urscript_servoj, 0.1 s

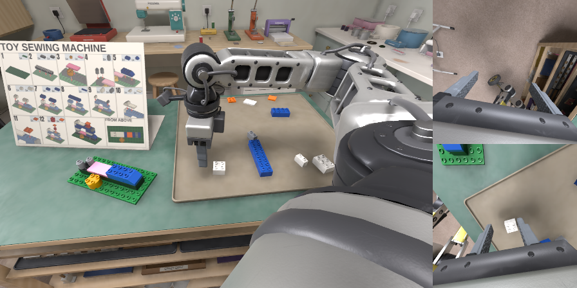R joints 75 73 -72 127 -91 96 16, 342 -283 80, 0 0 -100, 60 -80 0, 52. L joints 96 100 -85 113 -87 100 -120, 301 471 123, 0 0 -100, 72 -69 0, 110. Torso joints 326. Base. Head -47 42. Camera 97 -61 406, 51 -54 -67, -73 -68 0
servoj([1.3162, 1.2702, -1.2550, 2.2131, -1.5904, 1.6708, 0.2831]) # right
rq_move(134) # right
servoj([1.6781, 1.7369, -1.4870, 1.9725, -1.5124, 1.7499, -2.0957]) # left
rq_move(0) # left
set_torso([0.326])
set_base([0.000, 0.000, 0.0000])
set_head([-0.8198, 0.7338])

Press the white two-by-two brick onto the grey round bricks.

servoj([1.2583, 1.3890, -1.2725, 2.2499, -1.6215, 1.6048, 0.1526]) # right
servoj([1.6774, 1.7354, -1.4877, 1.9711, -1.5136, 1.7493, -2.0956]) # left
set_base([0.000, 0.000, 0.0004])
